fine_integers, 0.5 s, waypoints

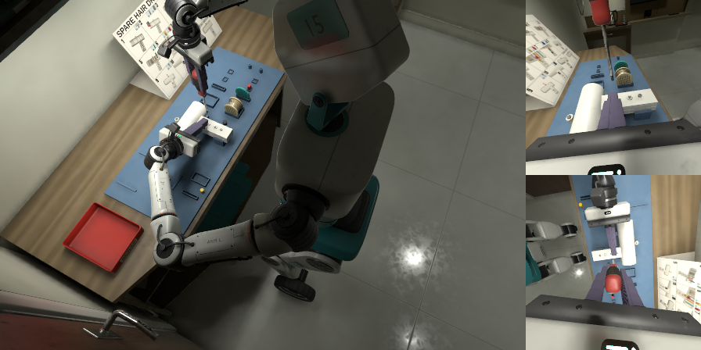R 478 -95 267, 0 0 -100, 94 -35 0, 29. L 485 -74 84, -6 -89 -44, -100 7 0, 0. Base. Camera 21 482 1091, 17 -40 -90, -92 -39 0
47847,-9527,26687,-25801,-17874,28,2886,48457,-7371,8398,14777,-15827,9170,0,0,0,0

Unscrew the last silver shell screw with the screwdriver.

53420,-8194,26709,-31409,-987,-22,19,48394,-7298,8133,14829,-15896,9104,0,1,3,2
